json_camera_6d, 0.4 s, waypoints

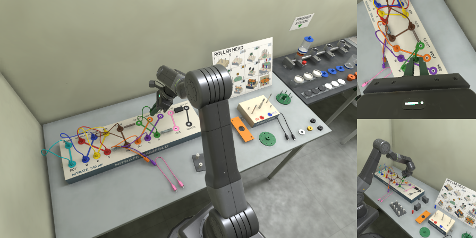R -125 -35 1080, -57 57 59, -6 -75 66, 13. Base. Camera 1009, 5 -60 -80
{"arm": {"position": [-0.125, -0.035, 1.080], "rotation": [-0.819, -0.339, -0.463, -0.064, -0.748, 0.661], "gripper": 0.013}, "base": [0.000, 0.000, 0.000]}

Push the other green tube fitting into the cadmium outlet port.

{"arm": {"position": [-0.179, -0.006, 1.135], "rotation": [-0.768, -0.279, -0.576, -0.159, -0.789, 0.593], "gripper": 0.000}, "base": [0.000, 0.000, 0.000]}
